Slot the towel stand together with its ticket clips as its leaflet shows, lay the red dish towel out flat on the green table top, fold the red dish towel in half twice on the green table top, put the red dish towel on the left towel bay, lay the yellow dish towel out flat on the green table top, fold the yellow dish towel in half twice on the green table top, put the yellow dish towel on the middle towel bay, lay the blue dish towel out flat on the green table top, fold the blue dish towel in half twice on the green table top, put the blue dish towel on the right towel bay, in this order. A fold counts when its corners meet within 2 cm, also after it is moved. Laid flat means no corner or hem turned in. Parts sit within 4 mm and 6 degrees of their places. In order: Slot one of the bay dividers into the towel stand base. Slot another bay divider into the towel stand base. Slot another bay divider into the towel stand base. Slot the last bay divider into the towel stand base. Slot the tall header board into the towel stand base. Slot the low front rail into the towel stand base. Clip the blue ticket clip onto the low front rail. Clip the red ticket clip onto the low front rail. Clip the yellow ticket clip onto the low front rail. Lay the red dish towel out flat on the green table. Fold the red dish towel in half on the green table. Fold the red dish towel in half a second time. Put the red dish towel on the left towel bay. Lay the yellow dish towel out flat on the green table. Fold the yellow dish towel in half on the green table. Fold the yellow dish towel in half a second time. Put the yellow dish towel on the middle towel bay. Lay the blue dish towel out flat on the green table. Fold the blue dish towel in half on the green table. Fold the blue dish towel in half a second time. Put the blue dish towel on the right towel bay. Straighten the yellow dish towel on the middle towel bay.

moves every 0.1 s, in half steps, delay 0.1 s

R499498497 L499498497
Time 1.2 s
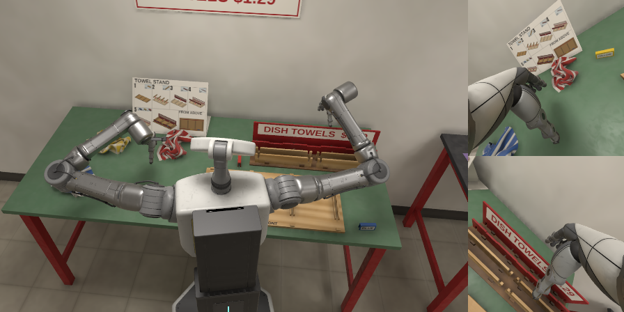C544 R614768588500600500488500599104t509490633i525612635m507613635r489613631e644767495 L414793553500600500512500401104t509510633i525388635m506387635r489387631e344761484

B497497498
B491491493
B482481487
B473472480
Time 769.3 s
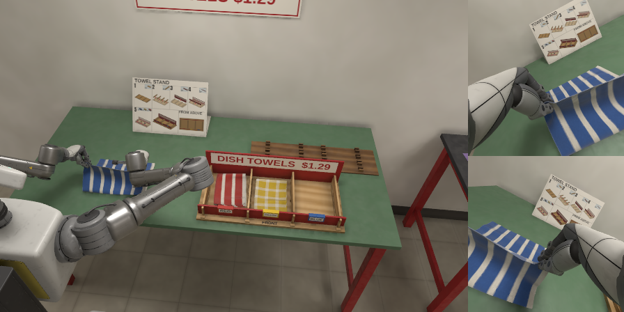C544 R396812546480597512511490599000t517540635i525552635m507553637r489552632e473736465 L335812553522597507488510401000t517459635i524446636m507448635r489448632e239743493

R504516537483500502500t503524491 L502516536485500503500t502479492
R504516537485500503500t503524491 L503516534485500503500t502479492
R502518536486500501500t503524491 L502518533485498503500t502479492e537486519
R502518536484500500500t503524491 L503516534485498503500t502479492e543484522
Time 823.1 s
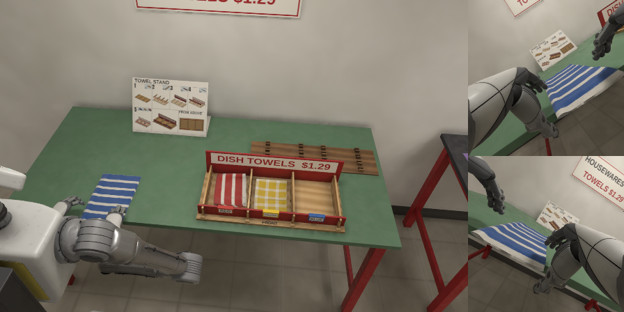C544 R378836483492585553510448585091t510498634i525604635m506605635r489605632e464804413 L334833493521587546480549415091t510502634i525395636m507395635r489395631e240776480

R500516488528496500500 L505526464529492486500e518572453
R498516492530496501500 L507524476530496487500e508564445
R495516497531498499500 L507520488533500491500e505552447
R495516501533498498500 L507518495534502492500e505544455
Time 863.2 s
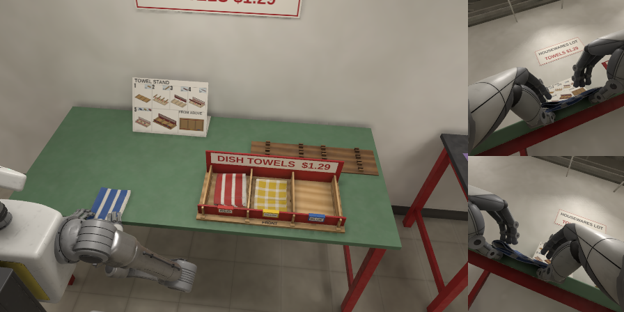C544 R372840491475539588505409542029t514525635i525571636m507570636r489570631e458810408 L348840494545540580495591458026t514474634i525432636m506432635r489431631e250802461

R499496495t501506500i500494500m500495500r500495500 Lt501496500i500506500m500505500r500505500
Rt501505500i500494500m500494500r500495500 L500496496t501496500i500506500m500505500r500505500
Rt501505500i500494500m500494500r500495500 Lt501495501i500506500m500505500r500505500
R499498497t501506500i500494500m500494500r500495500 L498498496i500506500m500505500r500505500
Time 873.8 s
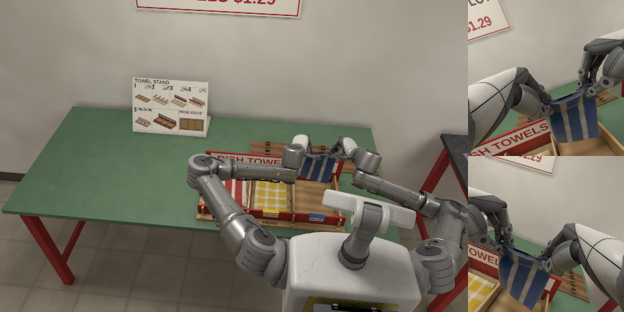C544 R611769526467586538509463592000t516537636i525554636m506554636r489551632e697762438 L586769529539587532491538408001t516464635i525447635m506446636r489448632e477737467

Rt503523492 Lt503477492
Rt503523492 Lt503477492
Rt503523492 Lt503477492
Rt503523492 Lt503477492
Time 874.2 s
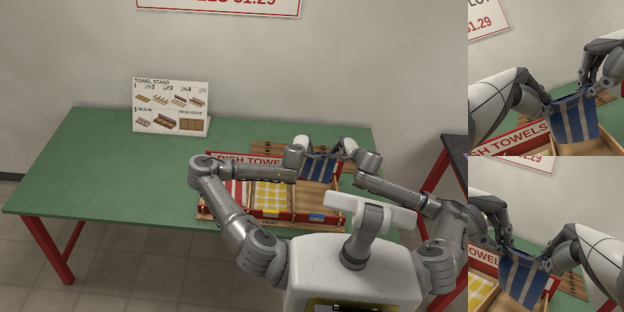C544 R611769526467586538509462592000t516537636i525554636m506554636r489551632e697762437 L586769528539586532491538408001t516464635i525447635m506446636r489448632e477737467

Rt503523492 Lt503477492
Rt503523492 Lt503477492
Rt503523492 Lt503477492
Rt503523492 Lt503477492
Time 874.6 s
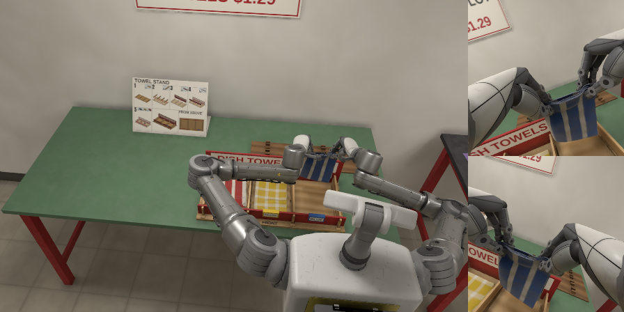C544 R611769526467586538509463592000t516537636i525554636m506554636r489551632e697762437 L586769528539586532491538408001t516464635i525447635m506446636r489448632e477737467

Rt503523492 Lt503477492
Rt503523492 Lt503477492
Rt503523492 Lt503477492
R500498500t503523492 L500500500t503477492
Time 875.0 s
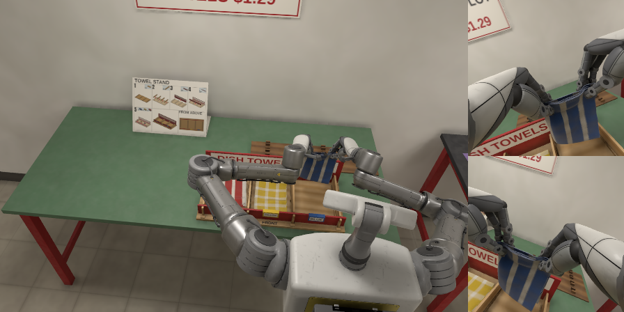C544 R611769526467586538509463592000t516537636i525554636m506554636r489551632e697762437 L586769528539586532491538408001t516464635i525447635m506446636r489448632e477737467

R501500503t503523492 L501502503t503477492
R501506505t503523492 L501504505t503477492
R504510509t503523492 L503508511t503477492
R505512515t503523492 L504514516t503477492
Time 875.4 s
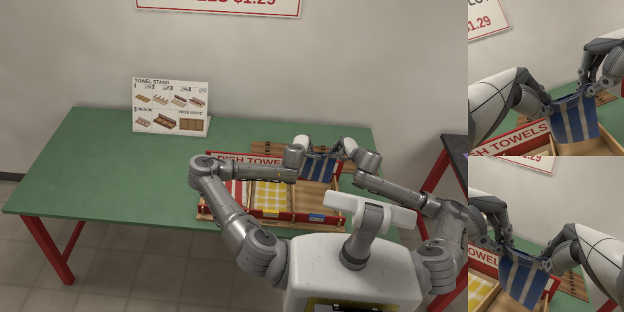C544 R611770527467586538509463592000t516537636i525554636m506554636r489551632e697762438 L587770529539586532491538408001t516464635i525447635m506446636r489448632e478737467

R506516517500502500500t503523492 L505518519t503477492
R505522519t503523492 L506520522t503477492
R506524522t503523492 L504524521t503477492
R506526522501500498500t503523492 L504526521t503477492
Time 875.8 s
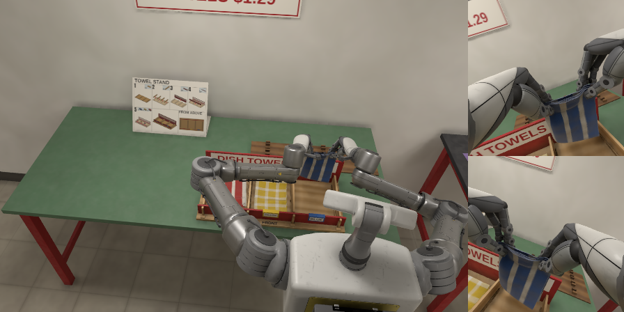C544 R612774531468586538510463592000t516537636i525554636m506554636r489551632e696764438 L588774534539587531491538408001t516464635i525447635m506445636r489448632e480740468

R505526519t503523492 L504526521500500500500t503477492
R503526518t503523492 L502526520t503477492e514514503
R503526518t503523492 L502528517t503477492e512514502
R504526514t503523492 L501526514t503477492
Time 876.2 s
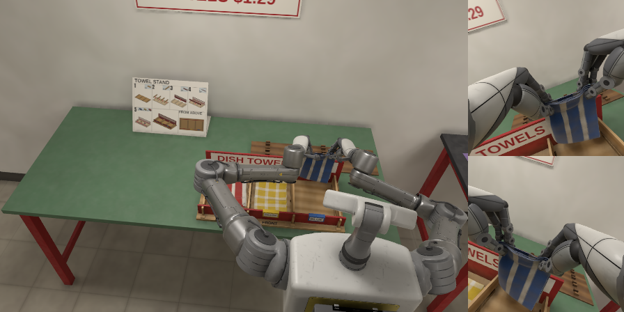C544 R613779536468587538509463592000t516537636i525554636m506554636r489551632e694767438 L589779538539587531490537408001t516464635i525447635m506446636r489448632e483744468

R503524511t503523492 L501524510t503477492
R500522507t503523492 L500522507t503477492
R500520504t503523492 L501518505t503477492
R501518503t503523492e496506500 L500518504t503477492
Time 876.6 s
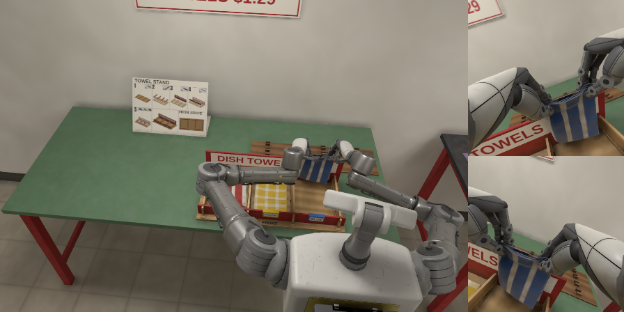C544 R613786539468587538509462592000t516537636i525554636m506554636r489551632e692770438 L589786542539587531491537408001t516464635i525447635m506446636r489448632e485748468

R501516503t503523492e496506500 L499518502t503477492
R502514501t503523492e496506500 L500514500t503477492
R500512500t503523492 L500510500t503477492
R500508500t503523492 L500508500t503477492
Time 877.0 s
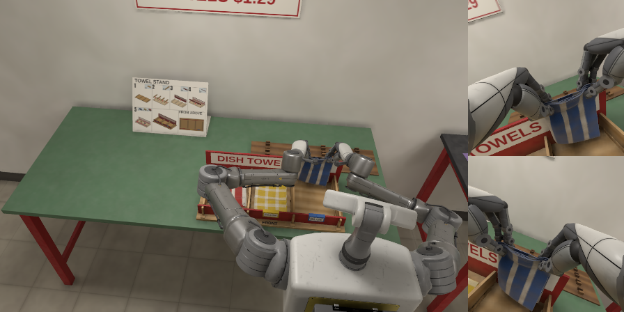C544 R614790540468587539509462592000t516537636i525554636m506554636r489551632e691771437 L589790543539587531491537408001t516464635i525447635m506446636r489448632e485751468

R501504498t503523492 Lt503477492
Rt503523492 L499500497t503477492
R499498497t503523492 Lt503477492
Rt503523492 Lt503477492
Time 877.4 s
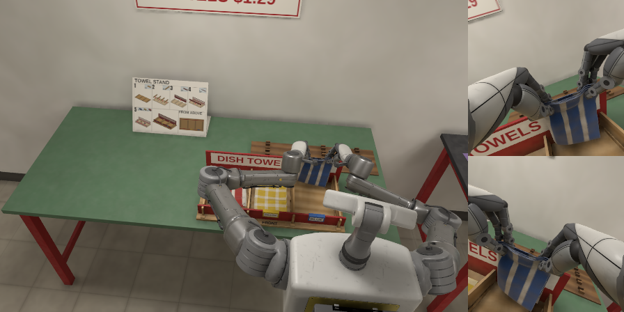C544 R614791541468587539509462592000t516537636i525554636m506554636r489551632e691772437 L589791543539587531491538408001t516464635i525447635m506446636r489448632e486752468

Rt503523492 Lt503477492
Rt503523492 Lt503477492
Rt503523492 Lt503477492
Rt503523492 Lt503477492
R500500496t503523492 L499500497t503477492
Rt503523492 L499502495t503477492
R501504491t503523492 L498504492t503477492
R498506487t503523492 L497506489t503477492
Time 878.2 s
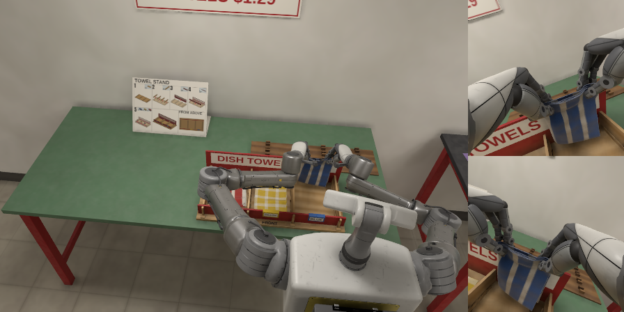C544 R614792540468587539509462592000t516537636i525554636m506554636r489551632e691772437 L589792543539587531491538408001t516464635i525447635m506446636r489448632e486752468

R498508483t503523492 L497508485t503477492
R498508480t503523492 L498508480t503477492
R498508476t503523492 L497508477t503477492
R497508473t503523492 L496508475t503477492e493504496
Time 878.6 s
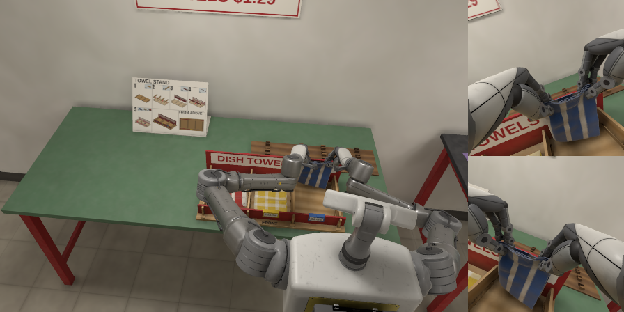C544 R613794537468587539509462592000t516537636i525554636m506554636r489551632e692775435 L589794540539587531491538408001t516464635i525447635m506446636r489448632e485754467

R496508475t503523492 L497508473t503477492
R496508475499500502500t503523492 L497506473500502500500t503477492
R499508474t503523492 L494508474t503477492
R498508476500500500500t503523492 L495508476t503477492
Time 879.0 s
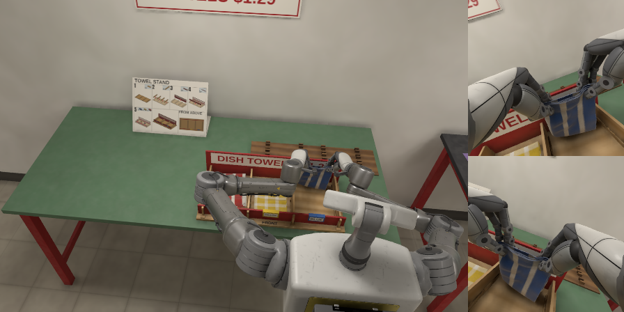C544 R613796532468586539510463592000t516537636i525554636m506554636r489551632e693777432 L588796534539586531490538408001t516464635i525447635m506446636r489448632e483756465

R497510477t503523492 L497512477t503477492
R499512478t503523492e505506491 L499512478t503477492
R499510481t503523492 L499510481t503477492
R500510484t503523492 L498510483t503477492
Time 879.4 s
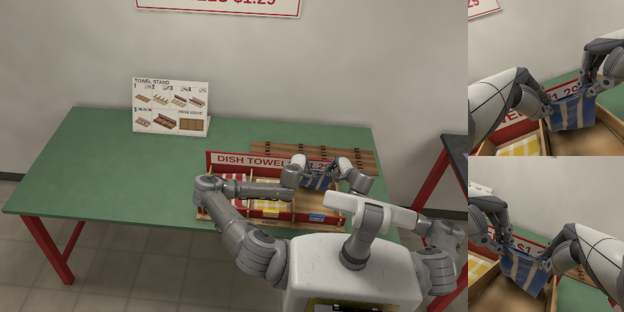C544 R612798528468586539510462592000t516537636i525554636m506554636r489551632e694780429 L588798530539586531490538408001t516464635i525447635m506446636r489448632e481758464

R498508487t503523492 L498508487t503477492
R499504490t503523492 L498504492t503477492
Rt503523492 L499500495t503477492
Rt503523492 Lt503477492
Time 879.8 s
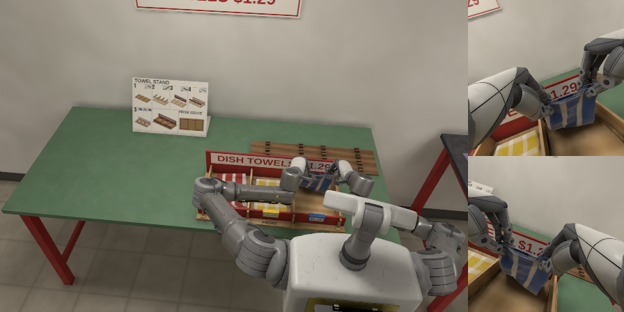C544 R612800525468586539510463592000t516537636i525554636m506554636r489551632e694781427 L588800528539587531490538408001t516464635i525447635m506446636r489448632e481760463

Rt503523492 Lt503477492
Rt503523492 Lt503477492
Rt503523492 Lt503477492
R500500496t503523492 L500500496t503477492
R501504491t503523492 L500502493t503477492
R499508486t503523492 L498508487t503477492
R499512481t503523492 L498512480t503477492e499506497
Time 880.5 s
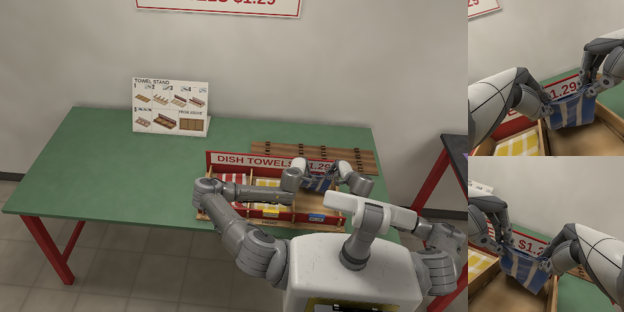C544 R612801525468586539510463592000t516537636i525554636m506554636r489551632e695782427 L588801527539587531490538408001t516464635i525447635m506446636r489448632e481761462

R499516478t503523492 L498516476t503477492
R500518477t503523492 L497516477t503477492
R498520476t503523492 L497520477t503477492
R498520476t503523492 L500520477t503477492
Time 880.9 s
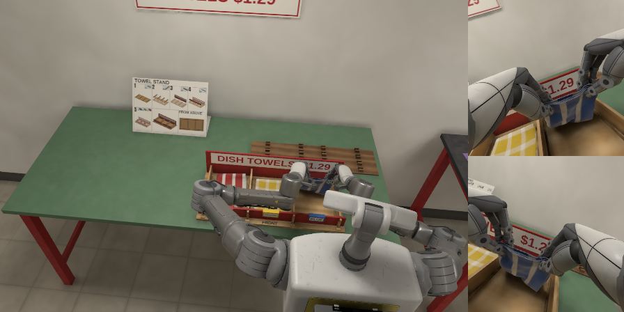C544 R612804521468586539510463592000t516537636i525554636m506554636r489551632e695785423 L588804523539587531490538408001t516464635i525447635m506446636r489448632e480763461

R499520478t503523492 L500520477t503477492
R499522478t503523492 L499520478t503477492
R499522478t503523492e501508487 L499522478t503477492
R499522478t503523492 L497522477t503477492
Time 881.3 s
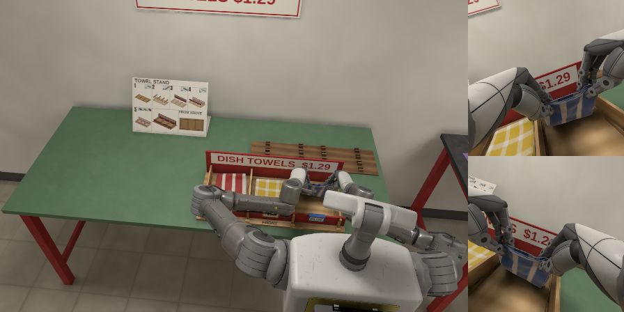C544 R612809516468586539510463592000t516537636i525554636m506554636r489551632e695789419 L588809519539587531490538408001t516464635i525447635m506446636r489448632e479767459

R499520478t503523492 L497522477t503477492
R499520478t503523492 L499522478t503477492e501514494
R498520480t503523492 L499520481t503477492
R498520483t503523492 L498518483t503477492
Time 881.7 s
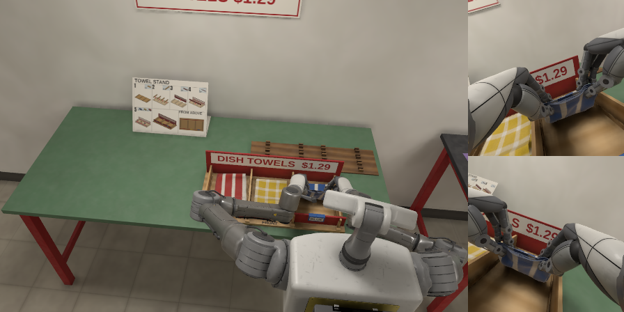C544 R612814512468586539510463592000t516537636i525554636m506554636r489551632e696791415 L587814514539587531490538408001t516464635i525447635m506446636r489448632e479771457

R498518483t503523492 L497518485t503477492
R498518483501500498500t503523492 L497518485t503477492
R499516486t503523492 L499516486t503477492
R499518486t503523492 L498516487t503477492
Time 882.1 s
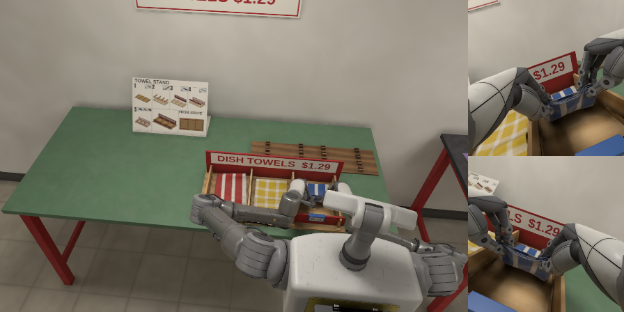C544 R611818509468586539510462592000t516537636i525554636m506554636r489551632e695794412 L587818511539587531490538408001t516464635i525447635m506446636r489448632e479774455

R498516487502500501500t503523492 L496518486503498499500t503477492
R498516487t503523492 L497516485t503477492
R501516487t503523492 L499514486t503477492e502508497
R500514488t503523492 L500514488t503477492
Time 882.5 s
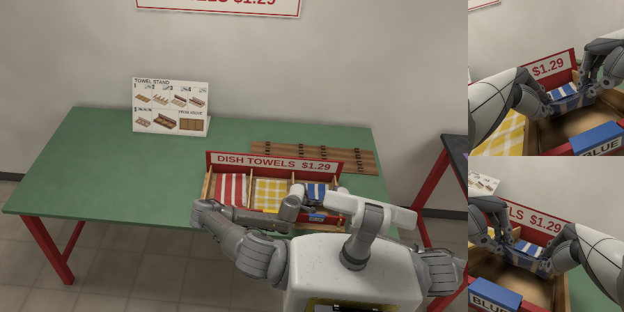C544 R611822506468586540510461592000t516537636i525554636m506554636r489551632e694797408 L587822509539586532491539408001t516464635i525447635m506446636r489448632e479778452

R501510491t503523492 L500510493t503477492
R500506493t503523492 L499506495t503477492
Rt503523492 Lt503477492
Rt503523492 Lt503477492
